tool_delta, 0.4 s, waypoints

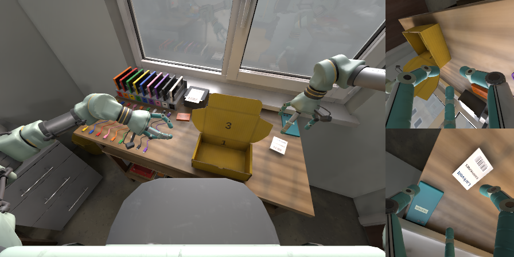R 430 450 418, 0 100 -1, -95 0 31, 117, tips 0 -67 147, 58 33 147, -58 33 147. L -102 433 352, 78 62 5, -62 79 -4, 42, tips 0 29 146, 25 -15 147, -25 -14 147. Base. Head 0 49. Camera 536, 0 76 65, 100 0 0

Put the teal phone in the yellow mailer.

R437469531500499500501t500500500i500500500m500500500 L500500500500500500500t500500500i500500500m500501500 B500500500
